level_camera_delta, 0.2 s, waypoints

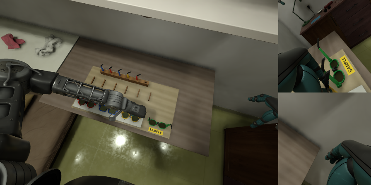R 477 480 99, 0 100 0, 30 0 96, 96, tips 15 -12 123, 21 106 124, 4 106 125, -13 107 122. L 5 693 120, 11 99 0, -97 11 23, 2, tips 15 -34 124, 16 -57 126, 7 -44 65, -10 -43 57. Base. Head 17 69. Camera 821, 0 93 36, 100 0 0

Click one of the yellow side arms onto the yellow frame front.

R500500500t500500500 L500500500500500500506t500503500i499494500m500502505r500501505
